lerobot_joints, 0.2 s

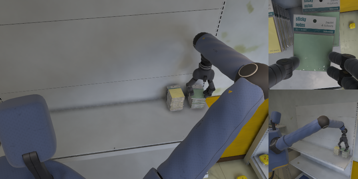R joints 124 29 -135 79 -69 34 -154, 910 -327 156, -1 1 -100, 31 -95 -1, 52, tips 0 -37 176, 15 38 178, -15 38 178. Torso joints 878. Base. Camera -138 -337 1082, 69 27 -67, 35 -94 -1
{"j1.pos": 124.0, "j2.pos": 28.5, "j3.pos": -135.2, "j4.pos": 78.6, "j5.pos": -69.5, "j6.pos": 34.5, "j7.pos": -154.0, "grip.pos": 34, "thumb_x.pos": 0.0, "thumb_y.pos": -36.9, "thumb_z.pos": 176.3, "index_x.pos": 15.2, "index_y.pos": 37.8, "index_z.pos": 177.6, "middle_x.pos": -15.2, "middle_y.pos": 37.7, "middle_z.pos": 177.6, "t1.pos": 878.1, "forward.pos": 0.0, "left.pos": 0.0, "turn_left.pos": 0.0}

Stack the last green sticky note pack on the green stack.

{"j1.pos": 121.8, "j2.pos": 25.6, "j3.pos": -136.8, "j4.pos": 72.3, "j5.pos": -68.3, "j6.pos": 36.2, "j7.pos": -160.0, "grip.pos": 25, "thumb_x.pos": 0.0, "thumb_y.pos": -28.6, "thumb_z.pos": 174.3, "index_x.pos": 15.2, "index_y.pos": 32.1, "index_z.pos": 176.9, "middle_x.pos": -15.2, "middle_y.pos": 31.7, "middle_z.pos": 176.4, "t1.pos": 878.1, "forward.pos": 0.0, "left.pos": 0.0, "turn_left.pos": 0.0}
